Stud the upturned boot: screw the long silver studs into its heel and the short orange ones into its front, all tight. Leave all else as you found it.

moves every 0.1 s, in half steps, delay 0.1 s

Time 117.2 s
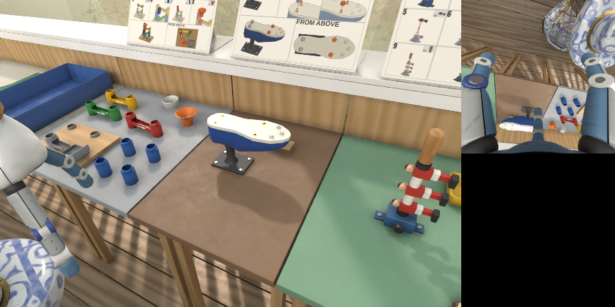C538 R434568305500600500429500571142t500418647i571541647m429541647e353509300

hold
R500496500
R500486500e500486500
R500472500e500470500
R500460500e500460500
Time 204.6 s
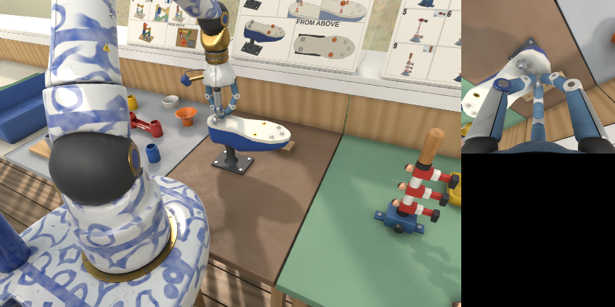C538 R484604430500600500523500597011t500487647i511507647m489507646e447493376

R500502500499594501500
R500502500500584500500
R500502500500576500500
R500502500500570500500
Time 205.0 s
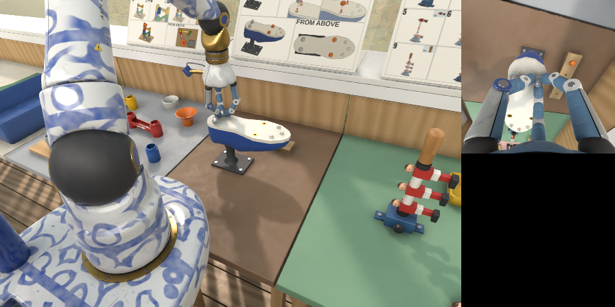C538 R485604430500600500582500557011t500487647i512507647m489508646e441495379

R500502500500560500500i480490487m517487488
R500502500500550500500
R500502500500542500500e483512509
R500502500500534500500i478492488m515485489
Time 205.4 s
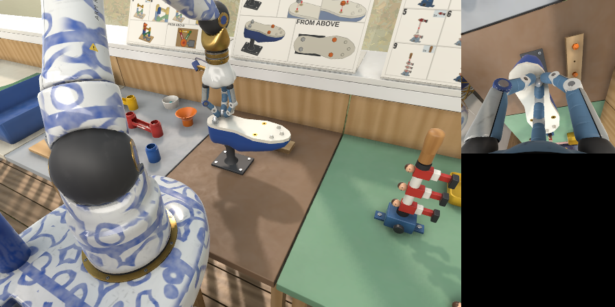C538 R485604430500600500598500521011t500487647i513506647m490508646e437497380

R501502501499522501500
R501502501499512501500
R500502500500508500500
R499502501500506500500i477494488m514484489
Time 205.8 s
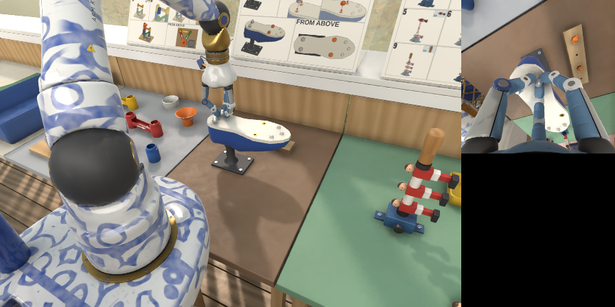C538 R485604429500600500600500509011t500487647i513505647m490509646e436498381

R501500501500498500500
Ri476494487m513483489
hold
hold
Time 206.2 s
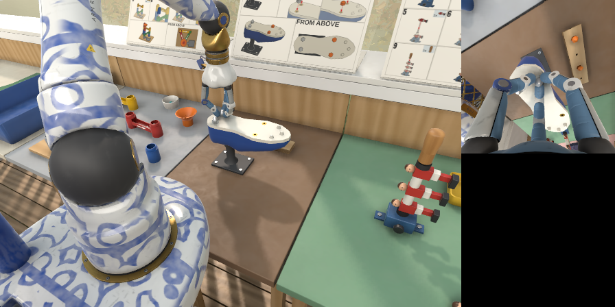C538 R485604429500600500600500510011t500487647i513505647m490509646e436498381

Ri476495487m513482489
R500500500500496500500t500508496i488497494m508492495
R500498500500492500500t500501500i500499500m501500500
R501488501500486500500t500499500i501500500m499500500
R501476501500478500500t500498500i501500500m498500500
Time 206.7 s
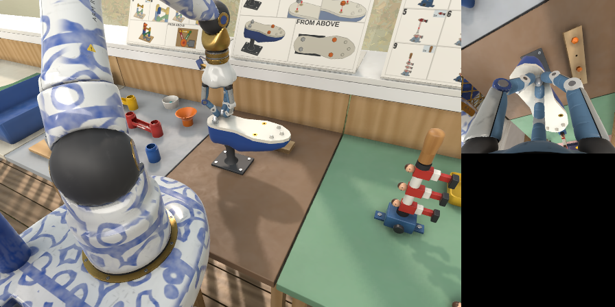C538 R485604429500600500599500514014t500485647i515506647m490509647e437497380

R509468503500480500500t500500499i499500499m500500499
R524468507500488500500t500497500i502502500m496501500
R550484518500490500500t500494500i504504500m494502501
R574512528499486501500i504504500m494502501
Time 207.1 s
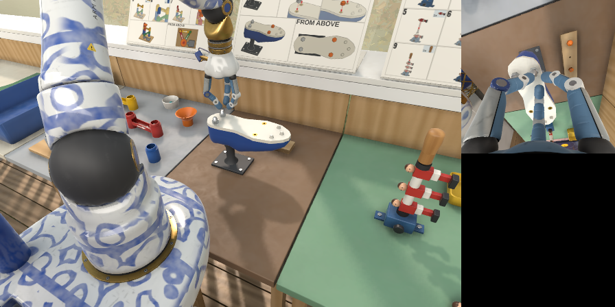C538 R488597431500600500597500526016t500483647i515507647m487509646e439495378

R585540533500482500500i503503500
R589558535501478499500m498500500
R584568532501478499500
R578576529501478499500
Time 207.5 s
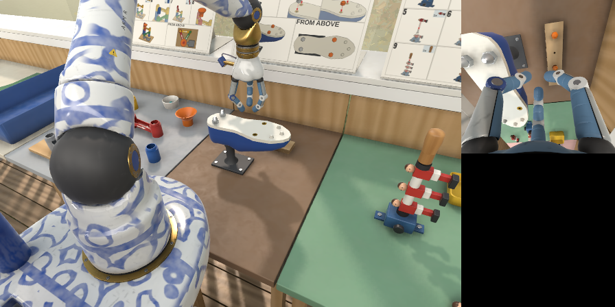C538 R508608439500600499591501541026t500479647i518510647m483511647e454508391

R565576525503482500500m499500500
R545570517503488500500e540558528
R527558510
R513542507
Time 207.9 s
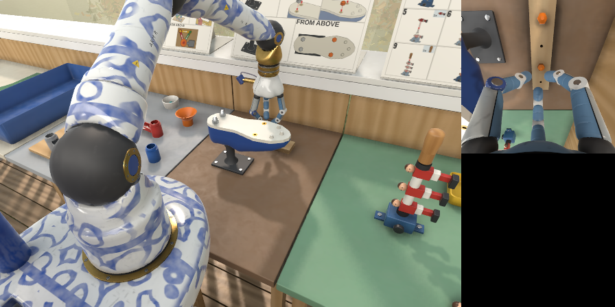C538 R519623443499600499587501550026t500479647i518510647m482511647e464521397

R506524503
R501510501
hold
hold
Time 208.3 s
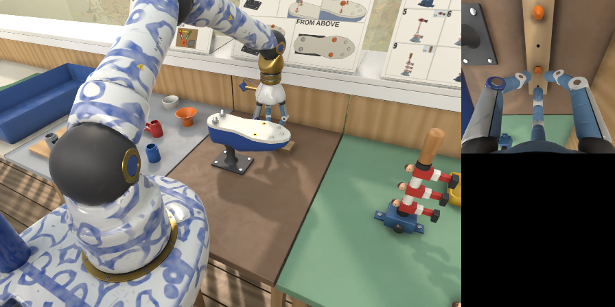C538 R520627443500600500587500550027t500479647i518510647m482511647e465524398

hold
hold
R500510500
R501520499
R501530499
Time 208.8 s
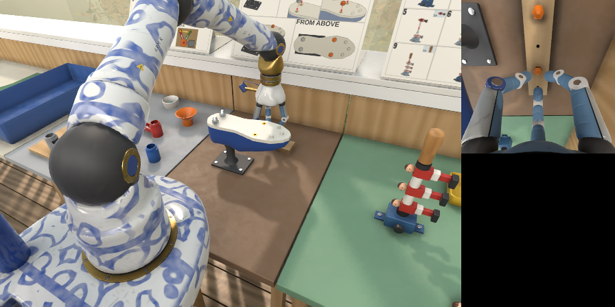C538 R520629443500600500587500550027t500479647i518510647m482511647e466525399

R500536500
R500534500
R500528500
R500520500
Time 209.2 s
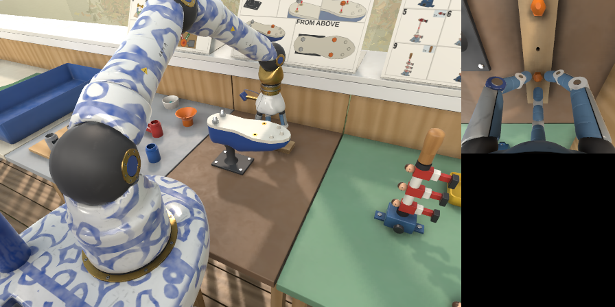C538 R520636443500600500587501550027t500479647i518510647m482511647e467529400

R501514499
hold
R499504499
Rt500503500i497499500m502499500
Rt500505500i495498500m504498500
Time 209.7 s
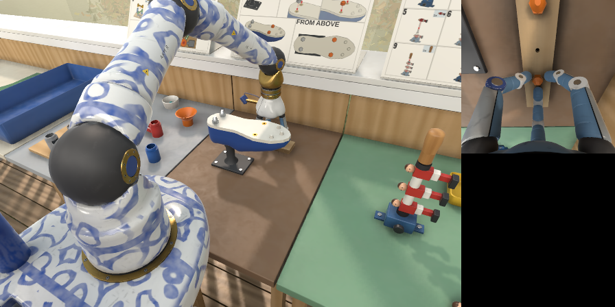C538 R520638443500600500587500550026t500479647i518510647m482510646e468530400

Rt500506500
Rt500506500i495497500m504498500
Rt500506500i495497500m504498500
Rt500506500i495497500m504498500
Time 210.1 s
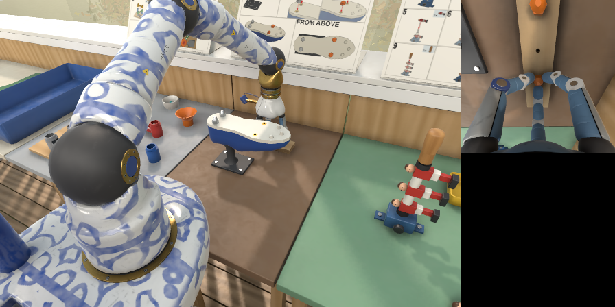C538 R520638443500600500587500550015t500485647i514508647m487508647e467529400

Rt500500499i494497499m502499500
Rt500504498i495497497m503498498
Rt500508496i491495495m508495496
Rt500511495i488493493m511494494
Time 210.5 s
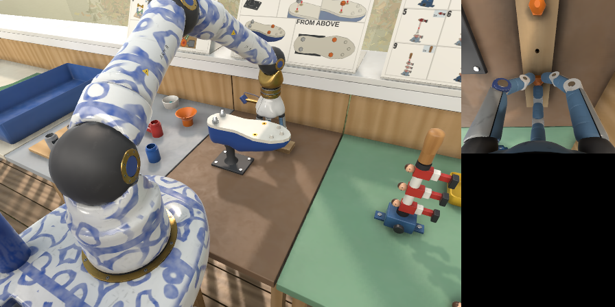C538 R520638443500600500587500550013t500486647i513507647m487507647e467529400

Rm511494494
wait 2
R501500499
R501494499
R500486500
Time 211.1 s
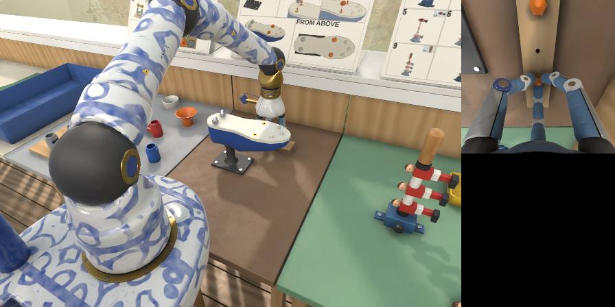C538 R520638443500600500587500550012t500487647i512507647m488507646e468529400

R499476499500498500500
R499460499500490500500
R500442497500478500500
R499426493500446500500
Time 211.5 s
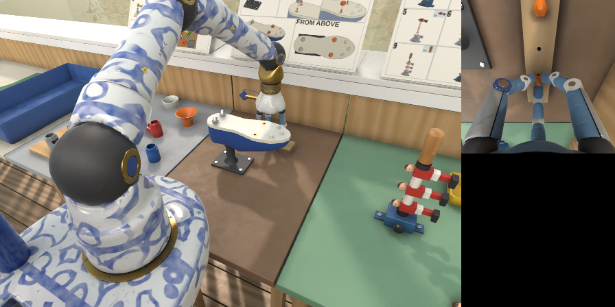C538 R520631443500600500584500554012t500487647i512507647m488507646e467524398

R497416489500412500500e498442467
R494416483500394500500
R493420479499388499500
R491426472499388499500
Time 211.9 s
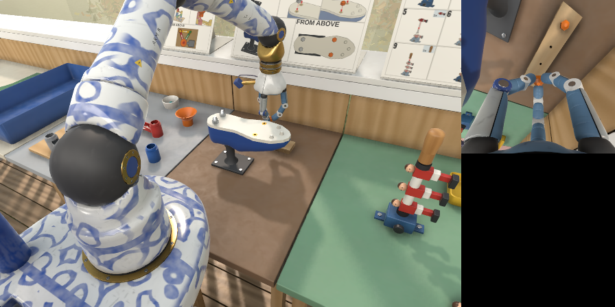C538 R519614440500600500534500594012t500487647i512507647m488507646e467510390

R488428463500386500500
R486434458500388500500
R483440452499388499500e495442439
R480450444499386499500m510493494e492446436
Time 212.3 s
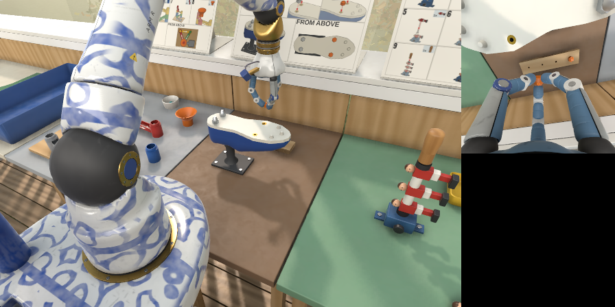C538 R516599432500600500452500588012t500487647i512507647m488507646e467496377

R477458435500386500500e494448432
R475470428499388501500
R472484422499394499500
R471504421499422499500
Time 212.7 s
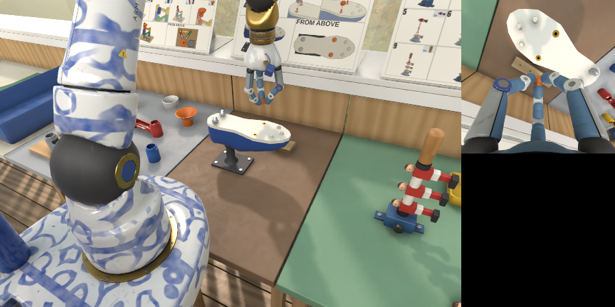C538 R511591418501600501403500523012t500487647i512507647m488507646e466486361

R473518425497452500500
R481528448499476501500
R491528475
R496518490
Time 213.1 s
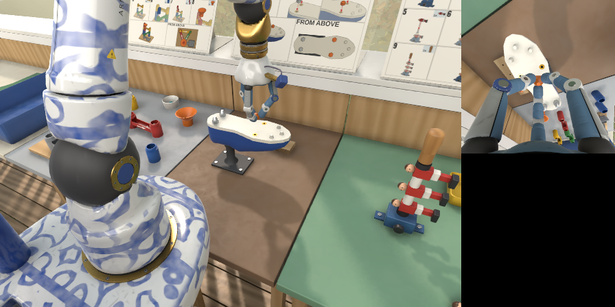C538 R506595404501600501400501490012t500487647i512507647m488507646e464482354

hold
hold
hold
hold
hold
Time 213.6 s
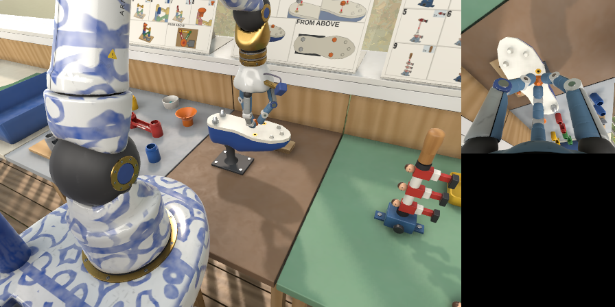C538 R505596404500600500400500490012t500487647i512507647m488507646e464483354

hold
R501506501497500500500
R501514501
R501520501497500500500
R500520500496500501500
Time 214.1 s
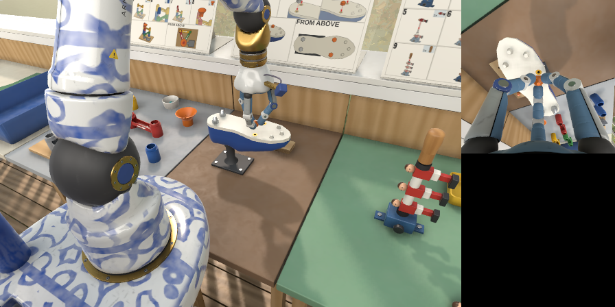C538 R505598404500600499400500490012t500487647i512507647m488507646e465483356

R500518500
R500516500497500500500
R499514499
R500512500
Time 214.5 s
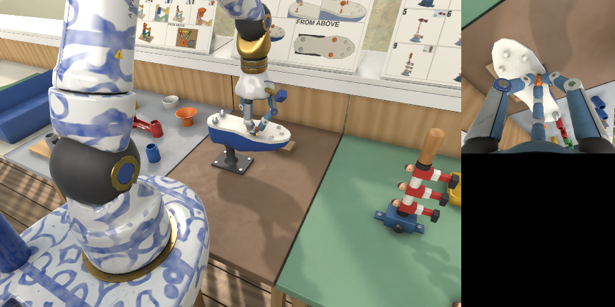C538 R505602404500600496400499490012t500487647i512507647m488507646e467485359

R500508500
R500504500
hold
hold
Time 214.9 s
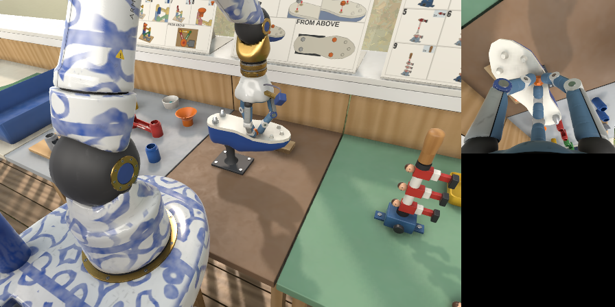C538 R505604404500600496400500490012t500487647i512507647m488507646e467486360

R500502500504526499500t500511495i487492493m512491493
R501502499507558499500t500515493i482489489m517488489
R500502500506586500500t500515492i481489488m517488488
R500502500503606500500
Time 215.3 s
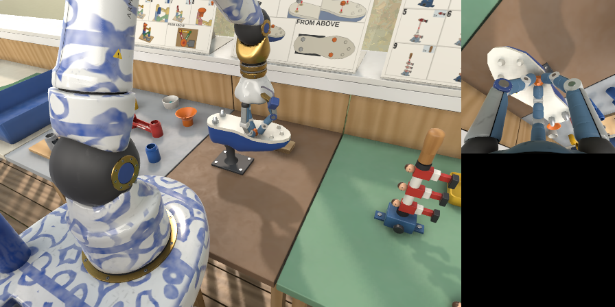C538 R505604404500600500404500528011t500487647i512507647m488507646e466485360

R500502500500616500500e476504519
R500502500499618501500
R499502501499616501500
R500502500500616500500
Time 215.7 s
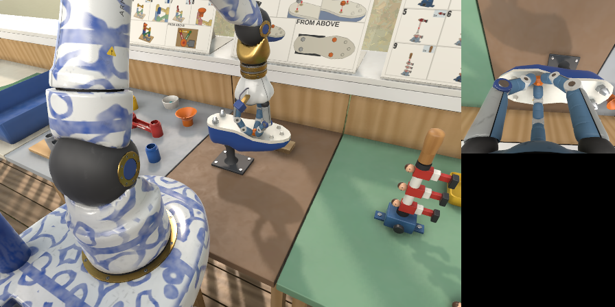C538 R505604403500600499458501591011t500487647i512506646m488507646e461486363

R500500503500618500500e476508521
R500500503500618500500
R500502503500616500500
R501502501500618500500
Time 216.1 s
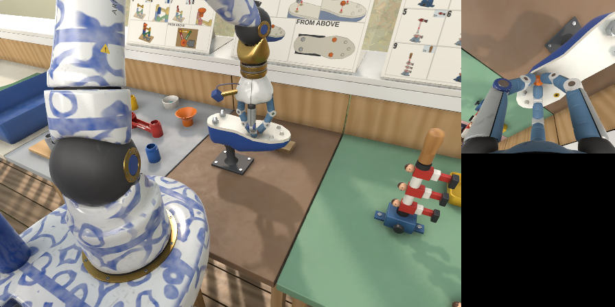C538 R505604403500600499543501590011t500487647i512506646m488506646e456487367

R501500501501618501500e473512524
R501500501501616501500
R500502503499618501500
R500502503499616501500
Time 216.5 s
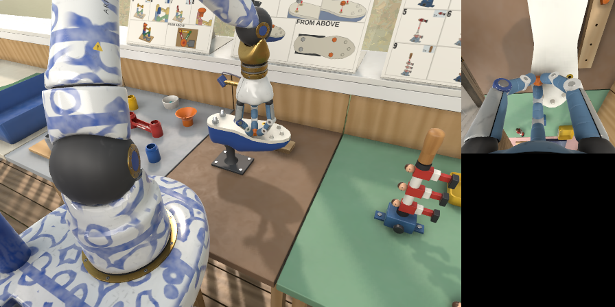C538 R506604403499600500593501536011t500487647i512506646m488506646e452489371

R501500501500618500500e468520530
R501500501500618500500t500516492
R501502501499616501500
R501502501499618501500i483490490
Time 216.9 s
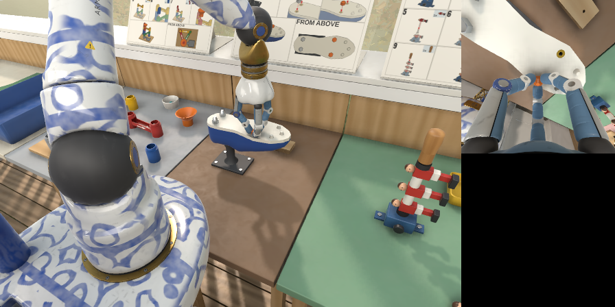C538 R506603403499600500582501443011t500487647i511506646m488506646e444494378

R501500501499616501500e465532533
R501500501500616500500
R501502501497616500500
R501502501497614500500
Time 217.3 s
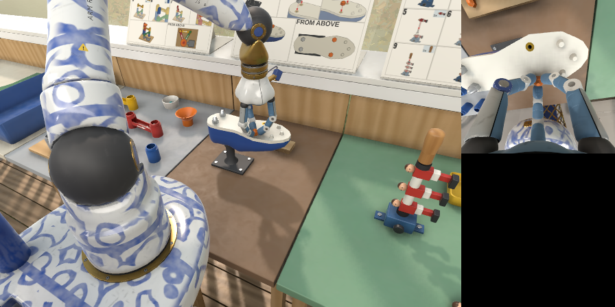C538 R506603403500600501520501402011t500487647i511507646m488507646e439499383

R501502501499596501500
R500502500500570500500e482528519
R500502500500538500500
R500500500500512500500
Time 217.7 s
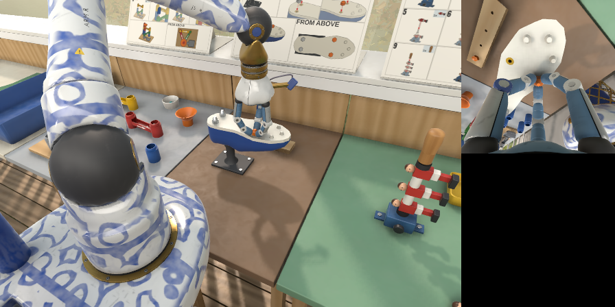C538 R506603403501600501457501410011t500488646i512507647m488507646e433507388

Ri483488488m518488488
hold
Rt500511494i487491492m514491492
R500498500500502500500t500504498i495497498m505497498
R500496500t500499500i500501500m499500500
R500496500500484500500t500499500i501501500m499501500
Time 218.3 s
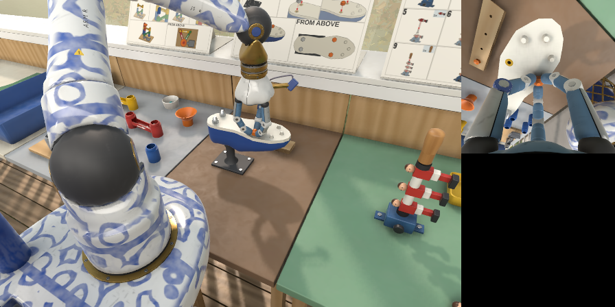C538 R506603403501600501455501411012t500487647i512508647m487507646e433507388

R500496500500458500500t500499500i501501500m498501500
R500498500500426500500t500498499i502501499m498501499
R500498500500398500500t500494499i504502499m496502499
R500498500501384499500t500494500i505502500m496502500e528464471
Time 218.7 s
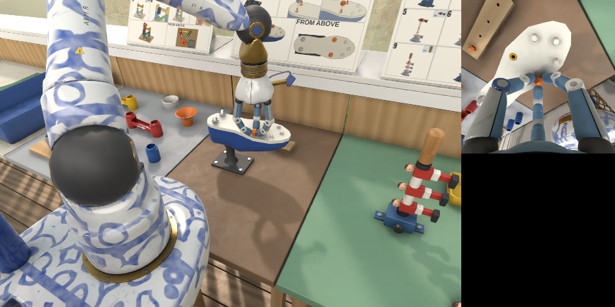C538 R506603404500600500494500400018t500484647i514509647m485509646e437501384

R500498500503382500500
R500500500501382499500t500499500i501500500m499501500
R500500500501382499500m500500501
R499498499500384500500
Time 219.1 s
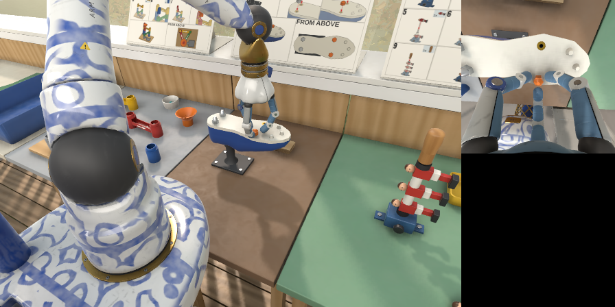C538 R506603404500600500573500432026t500479646i518511647m482510646e444494378

R500498500500384500500e528480474
R500500500501384499500
R500500500501382499500
R501498499500384500500
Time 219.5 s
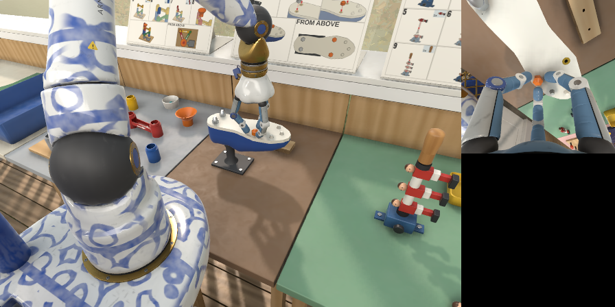C538 R505603404500600500599500512025t500480646i518511646m482510647e450490372

R500498500500384500500
R500500500500384500500e522490480
R500500500501384499500
R500500500501384499500
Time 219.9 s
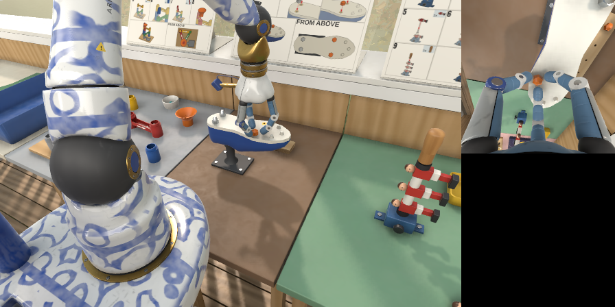C538 R506603404500600499554501584025t500480646i518511646m482510647e456487367

R500498500500382500500
R500498500500382500500
R500500500500384500500
R499500499500384500500e514496489
